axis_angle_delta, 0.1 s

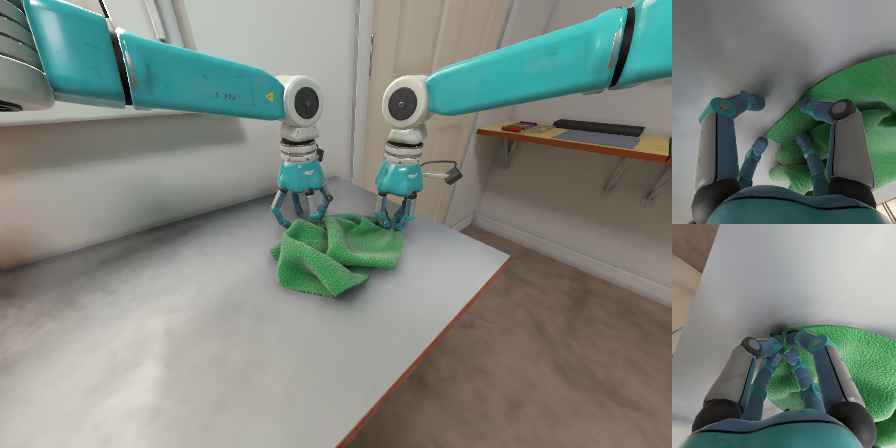R 546 -111 16, 1 0 -100, -53 85 0, 3, tips 0 -8 123, 12 0 123, 0 8 123, -11 0 124. L 559 64 16, 2 -1 -100, 47 -88 1, 54, tips 0 31 123, 35 0 121, 0 -37 120, -30 0 122. Base. Head 0 33. Camera 166 0 259, 84 0 -54, 0 -100 0

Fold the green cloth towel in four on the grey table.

right position: 0.0 -0.1 -0.3; rotation: -0.42 0.68 -0.60 0.2; gripper: 0.0; thumb: 0.0 2.8 -2.1; index: -3.6 0.0 -3.1; middle: 0.0 -3.5 -3.3; ring: 3.7 0.0 -3.3
left position: 0.0 0.0 -0.1; rotation: 0.20 0.34 0.92 0.2; gripper: 5.9; thumb: 0.0 0.6 0.0; index: -0.2 0.0 0.2; middle: 0.0 0.3 0.3; ring: -0.9 0.0 0.2
head: 0.1 0.0
